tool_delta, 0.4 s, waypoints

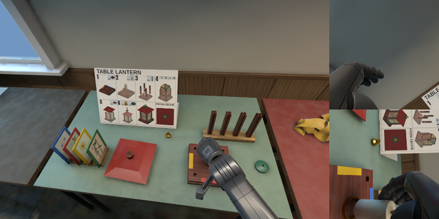R 143 633 311, 43 85 31, -61 2 79, 31, tips 15 28 126, 24 74 126, 3 75 124, -12 85 122, -27 87 110. L -447 164 393, 11 87 49, -19 50 -85, 96, tips 15 12 123, 21 -106 124, 4 -106 125, -13 -107 122, -28 -104 102. Base. Camera 750, -5 75 66, 100 6 0

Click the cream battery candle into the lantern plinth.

R502501503500501500485t501515497i500493499m500493498r500500500 L500500500 B500500500
